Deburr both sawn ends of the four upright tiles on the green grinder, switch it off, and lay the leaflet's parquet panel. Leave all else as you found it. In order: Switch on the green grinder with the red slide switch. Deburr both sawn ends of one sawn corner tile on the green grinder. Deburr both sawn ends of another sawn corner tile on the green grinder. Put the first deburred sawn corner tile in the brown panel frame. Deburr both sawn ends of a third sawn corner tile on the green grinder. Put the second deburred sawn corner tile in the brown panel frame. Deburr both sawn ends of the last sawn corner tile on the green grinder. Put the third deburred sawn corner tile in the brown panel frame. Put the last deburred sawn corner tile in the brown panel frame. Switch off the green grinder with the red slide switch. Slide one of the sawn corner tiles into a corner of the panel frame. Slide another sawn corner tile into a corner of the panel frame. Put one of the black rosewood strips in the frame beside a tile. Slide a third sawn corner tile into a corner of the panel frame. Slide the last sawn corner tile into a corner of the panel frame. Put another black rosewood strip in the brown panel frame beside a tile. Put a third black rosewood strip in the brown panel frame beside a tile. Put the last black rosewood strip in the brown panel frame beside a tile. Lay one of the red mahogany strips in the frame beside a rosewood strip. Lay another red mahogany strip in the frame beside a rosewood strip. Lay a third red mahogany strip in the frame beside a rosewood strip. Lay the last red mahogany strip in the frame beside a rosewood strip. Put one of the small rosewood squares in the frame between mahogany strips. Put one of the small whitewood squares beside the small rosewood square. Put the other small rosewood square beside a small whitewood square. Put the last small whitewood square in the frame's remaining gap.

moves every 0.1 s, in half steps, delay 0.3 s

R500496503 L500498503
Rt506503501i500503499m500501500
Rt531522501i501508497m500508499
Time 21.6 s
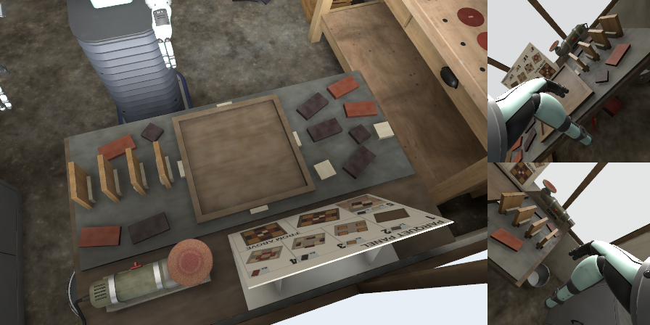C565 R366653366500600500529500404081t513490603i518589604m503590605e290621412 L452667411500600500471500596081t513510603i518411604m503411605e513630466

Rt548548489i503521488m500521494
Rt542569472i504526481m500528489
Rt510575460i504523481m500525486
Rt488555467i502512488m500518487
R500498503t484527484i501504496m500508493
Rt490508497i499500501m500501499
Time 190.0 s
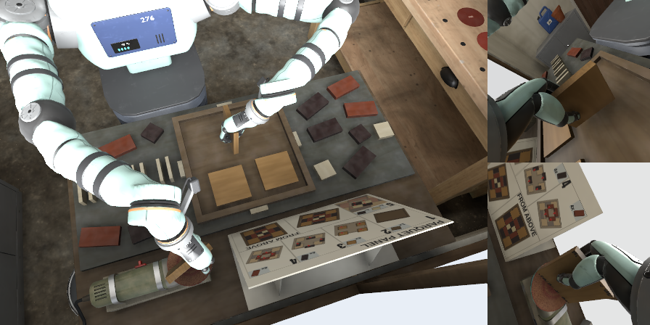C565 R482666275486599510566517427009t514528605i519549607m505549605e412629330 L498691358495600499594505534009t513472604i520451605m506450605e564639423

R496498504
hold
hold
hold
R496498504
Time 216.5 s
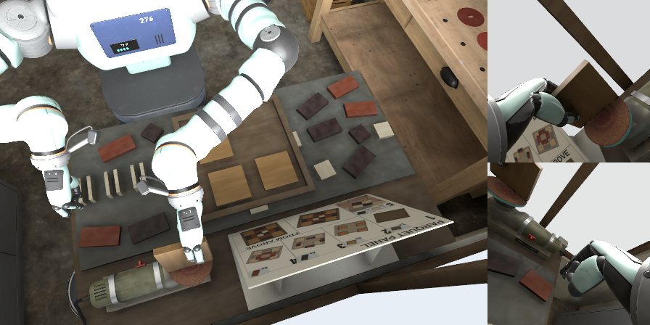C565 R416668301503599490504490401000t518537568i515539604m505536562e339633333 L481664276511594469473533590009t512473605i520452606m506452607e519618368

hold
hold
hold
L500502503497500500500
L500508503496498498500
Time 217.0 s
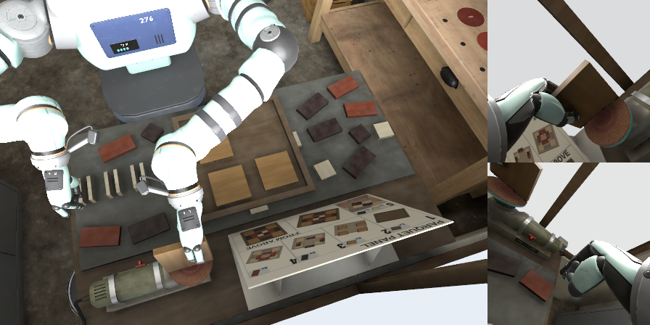C565 R416668301503599490504490401000t518537568i515539604m505536562e339633333 L481664276511594469473533590009t512473605i519452605m506452606e519618368

L500510503
L499506501499500499500
L500502503499500499500
hold
Lt502482494m499509496
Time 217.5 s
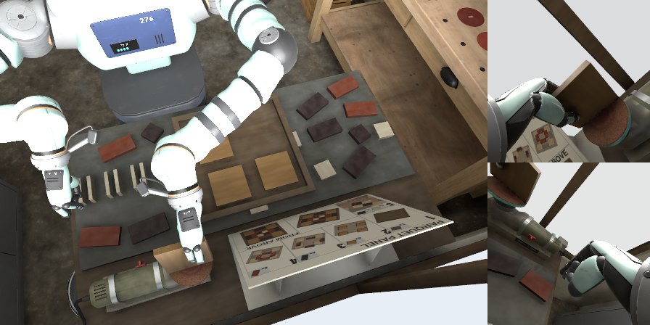C565 R416668301503599490504490401000t518537568i515539604m505536562e339633333 L481666276512594467472535590009t511474605i519452605m506452606e519619367

L501498501
hold
hold
L500500503
hold
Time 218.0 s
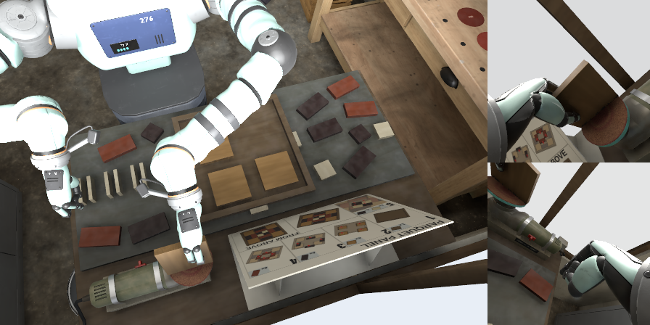C565 R416668301503599490504490401000t518537568i515539604m505536562e339633333 L481667276513594467473535589009t512474605i519452605m506452606e518619367

L503498503
hold
hold
L501500501
hold
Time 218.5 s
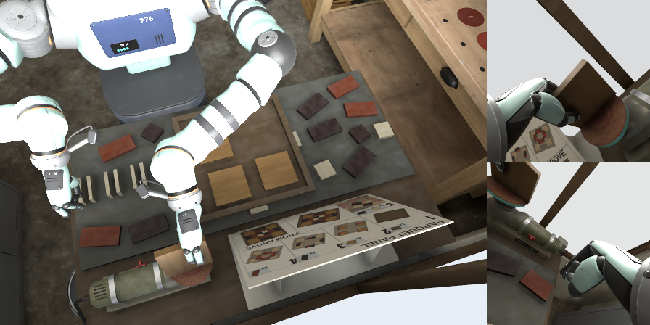C565 R416668301503599490504490401000t518537568i515539604m505536562e339633333 L481667276513594467472535589009t513474605i519452605m505453606e518620367

hold
L501502501m500506497
hold
hold
L503498503t497481493m499505498
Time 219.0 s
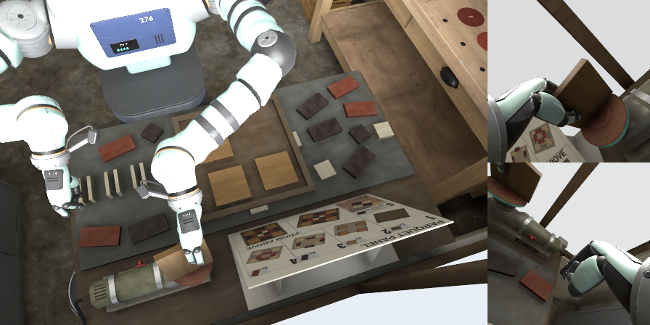C565 R416668301503599490504490401000t518537568i515539604m505536562e339633333 L481667276513593467472535589009t514474605i519452605m505454606e518620367

L503486503
L503476500
L501472499
L501476501t502482494m500510496
L501484501
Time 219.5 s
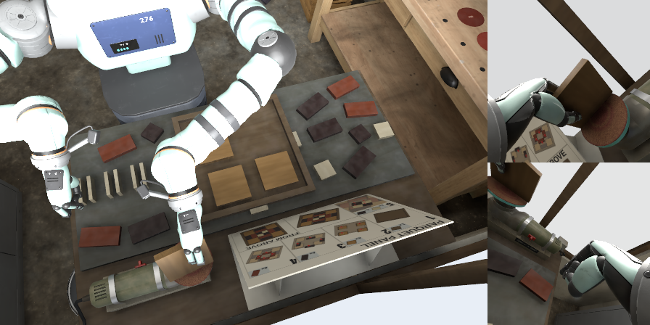C565 R416668301503599490504490401000t518537568i515539604m505536562e339633333 L481667275513594467472535589009t512474605i519452605m505453606e518620367

hold
hold
Lt504482494i499508496m498510495
hold
L501496504
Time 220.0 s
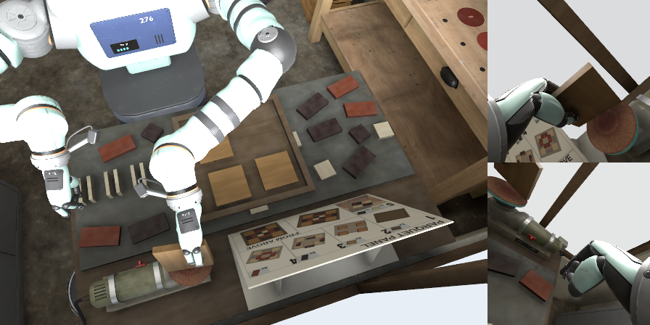C565 R416668301503599490504490401000t518537568i515539604m505536562e339633333 L481663275513594467473535589008t510473605i519453605m507451607e518618367

hold
Lt505482494i498508497
L504492510
L506484519
R503498503 L515484540503502500500
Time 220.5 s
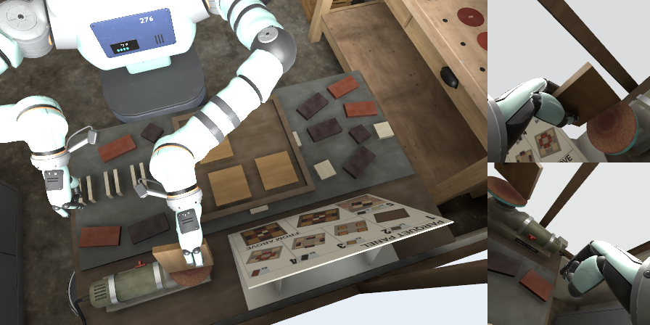C565 R416668301503599490504490401000t518537568i515539604m505536562e339633333 L481663275513594467473535589009t510473605i520453605m507451607e518618367

R504498502 L527490570506504500500
R519500491 L536494588514514504500
R538504477 L541496594529528506500e579476561
R560510459 L543504596541544507500
R577516445 L543508596545554511500
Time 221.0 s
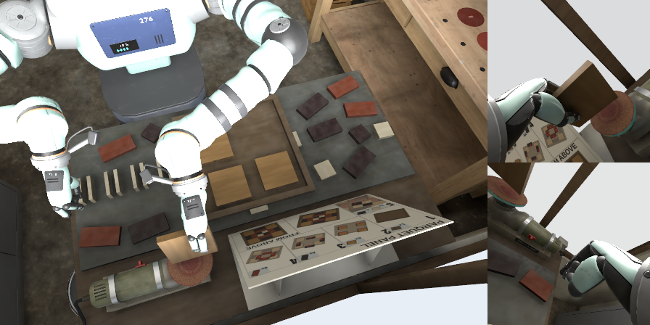C565 R416668300503599490504490401000t518537568i515539604m505536562e339633333 L484661283512594468474534590009t512473605i520452605m506452606e525615372

R584520438 L541516594540558515500
R589520437 L540518593533560516500
R578532443 L539520594522562515500
R563548454 L537522596513560515500
R540552472 L536526597506560513500
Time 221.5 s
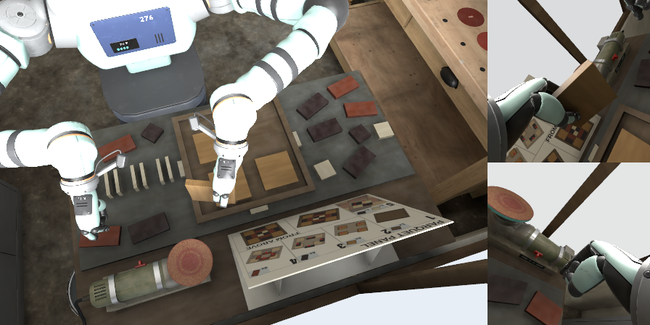C565 R435673286502600491504491400000t518537568i515539604m505536562e362640324 L496664312497600501518499598009t513473605i520452605m506452606e550614394

R518542490 L533526597498560510500
R503526497 L531528598488558505500
L533530597483556502500
R497500503 L529540587483546499500
L523556568486532496500
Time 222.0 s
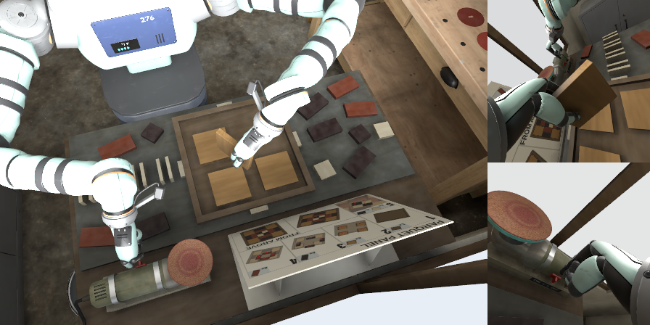C565 R448685277502599490504490401000t518537568i515539604m505536562e372648323 L506672338491599510568499573009t513473605i520452605m506452606e562624417

L515556543492518497500
L506544522499508499500
L498524507
L497508503
hold
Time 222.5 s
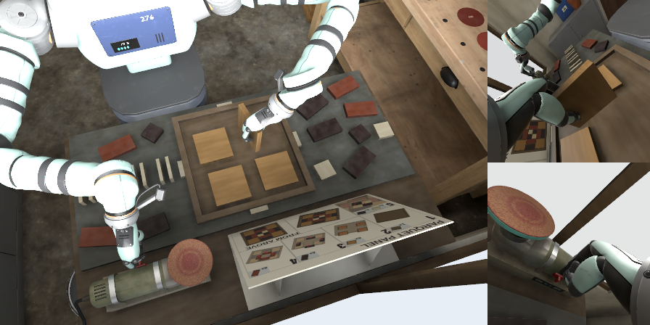C565 R448686277503599490504489401000t518537568i515539604m505536562e372649323 L512685356494600499587506548009t513474605i520452605m506452606e565628430

hold
hold
hold
L497496500
R494498500 L495496497
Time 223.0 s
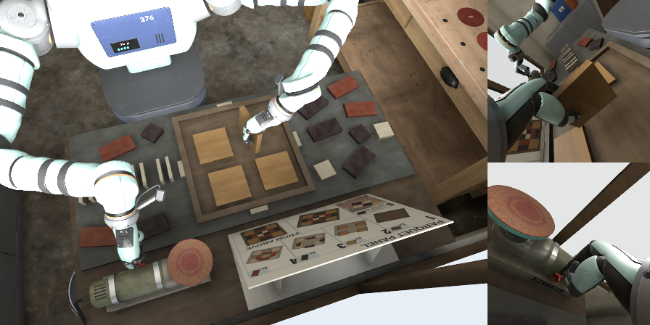C565 R448686277503599490504489401000t518537568i515539604m505536562e372649323 L512687356494600500588505548009t513474605i520452605m506452606e565629430

L495496497
hold
hold
hold
hold
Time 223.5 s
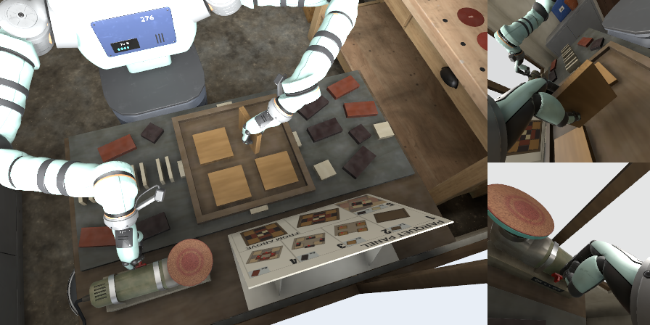C565 R447686277503599490504490401000t518537568i515539604m505536562e372649323 L512687355494600500588505548009t513474605i520452605m506452606e565629429

hold
R496510501
R497526503
R499536501
R499538501
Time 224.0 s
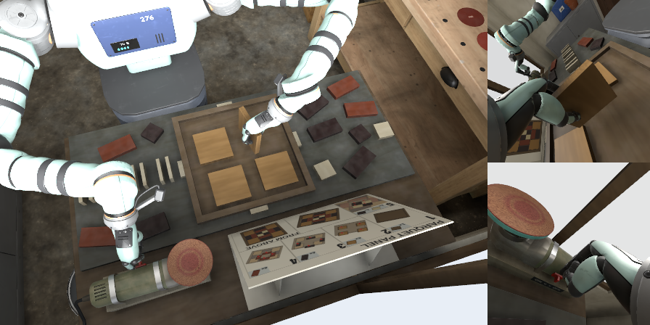C565 R447686277503599490504490401000t518537568i515539604m505536562e372649323 L512687355494600500588505548009t513474605i520452605m506452606e565629429

R497528503
R496514501
R487504498
R479500497 Lt504481494
R478498496
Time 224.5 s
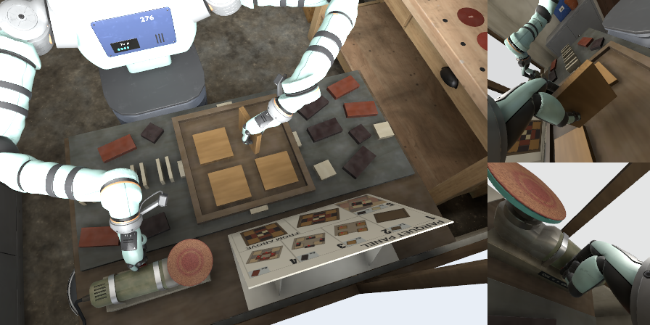C565 R447695277503599490504490401000t518537568i515539604m505536562e372654324 L512687355494600500588505548009t513474605i520452605m506452606e565629429

R479498495
hold
hold
R500496500m500501501
R503496503i499502501
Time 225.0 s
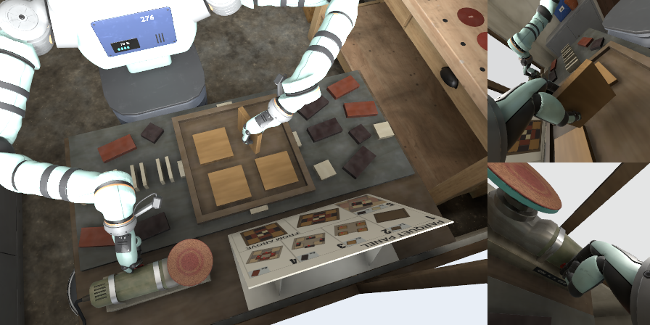C565 R443696276503599490504489401000t518537568i515538604m505536562e368654325 L512687355494600500588505548009t514474605i520452605m506452606e565629429

R502490509
R499478517
R489452539500496500500
R484428563503486500500 L497496503
R480422580507470505500
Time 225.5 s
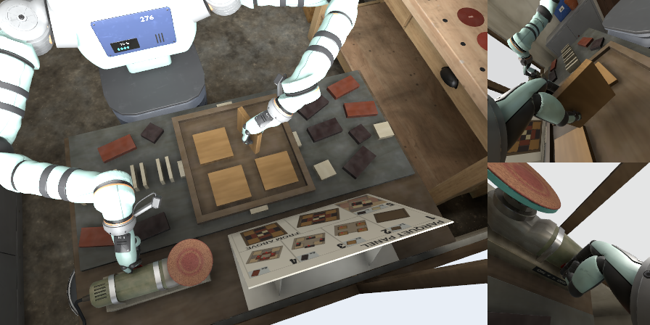C565 R444695277503599490504489401000t518537568i514540605m505537563e368653325 L512687355494600500588505548009t514474605i520452605m506452606e565629429

R481428587511458506500 L497496503499500499500
R483436583511454506500 Lt502481493
R485444573511458506500
R490460552510472505500
R496474528505486503500
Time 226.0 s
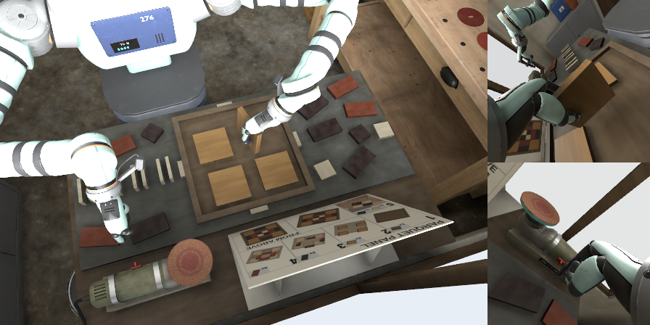C565 R440677295502600494528494404000t518537568i514540605m505537563e356643326 L512687356495600499588505548009t514474605i520452605m506452606e565629430

R497486511503494500500
hold
hold
hold
hold
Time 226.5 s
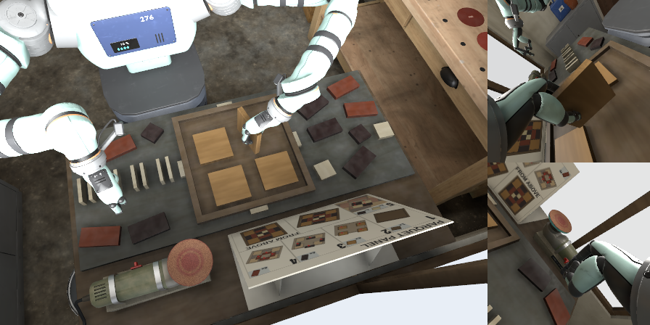C565 R438670305500600499545499411000t518537568i514540605m505537563e353639326 L512688355495600499588505548009t514473605i520452605m506452606e565629429

hold
hold
hold
Lt501481494m498508497
hold
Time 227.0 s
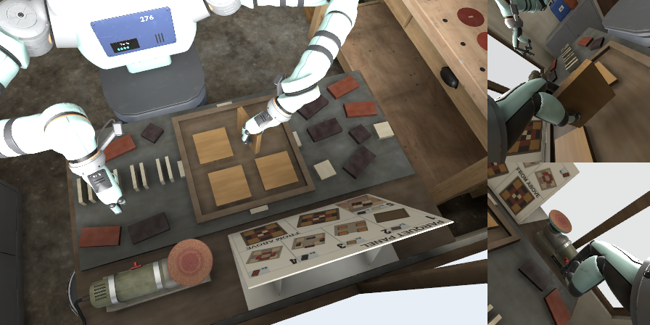C565 R438670305500600500545499411000t518537568i514540605m505537563e353639327 L512687355495600499588505548009t514473605i520452605m506452606e565629429

hold
hold
hold
hold
hold
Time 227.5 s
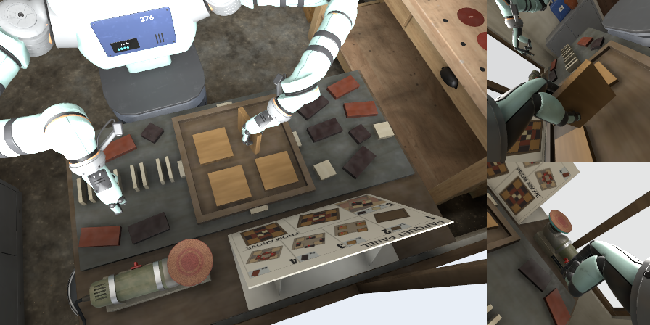C565 R438670305500600500545499411000t518537568i514540605m505537563e353639326 L512687355495600499588505548009t513473605i520452605m505452607e565629429

hold
Rt500500502i500503501m500499500
Rt499497517i499516504m499501511
Rt497481533i500531503m499511529
Rt496462533i504540499m500538539
Rt496459519i506534496m501545529
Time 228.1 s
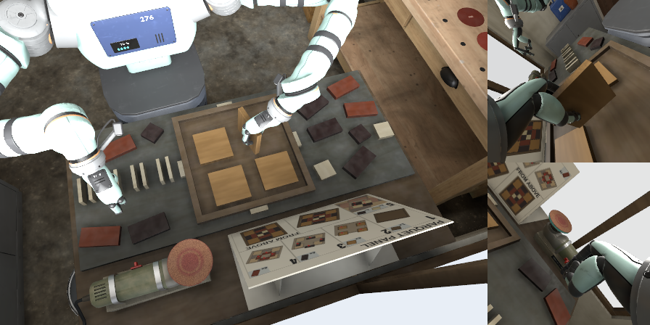C565 R438670305500600500545499411000t518537568i514541605m505537563e353639326 L512687355495600499588505548009t513473605i520452605m505452607e565629429

Rt498470505i503520497m501540513
Rt499484499i503512497m501522502
Rt500492499m500510500
hold
B498504499
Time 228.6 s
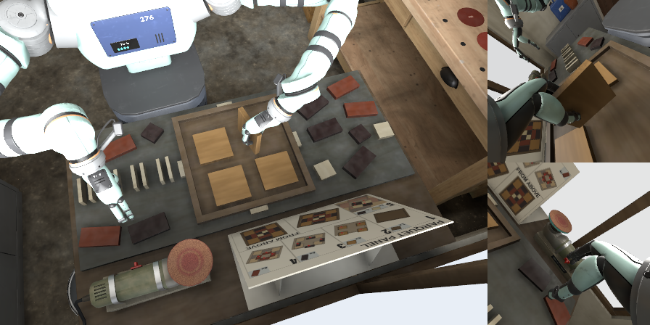C565 R438670305500600500545499411071t513497605i518583606m505579606e353639326 L512687355495600499588505548009t513473605i520452605m505452607e565629429

B491515498
B483528496
B477538494
R512490516 Lt501481493 B473543493
B473543493
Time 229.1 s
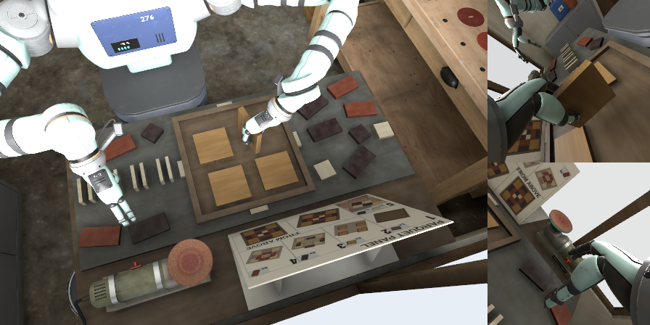C565 R439671307501600500545500411081t513489603i520589604m505589606e357639333 L513688357495600500588504547009t513473605i520452605m505452607e569629435

B478537494
B485526496
B493512498
hold
hold
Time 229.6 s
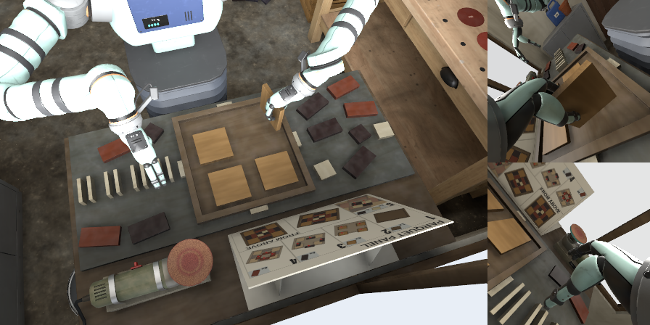C565 R454669328500600499543499410081t513489603i520589604m505589606e368639350 L529687376494600499589506545009t512473605i520452605m505452607e583629447

hold
hold
hold
hold
hold
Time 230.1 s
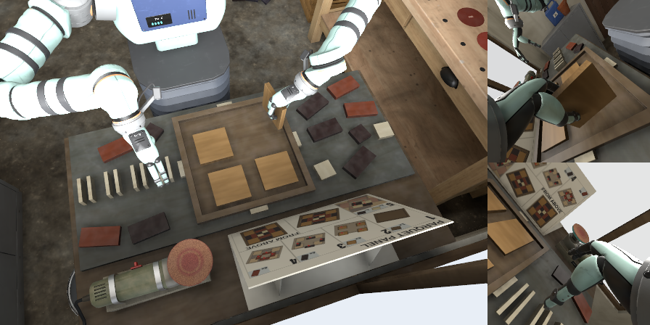C565 R454671327501600500542500409081t513489603i520589604m505589606e370639353 L529687376495600500589504545009t512473605i520452605m505452607e585629449

hold
hold
L499506501500506500500
L500516503500510500500
L500524503499514501500
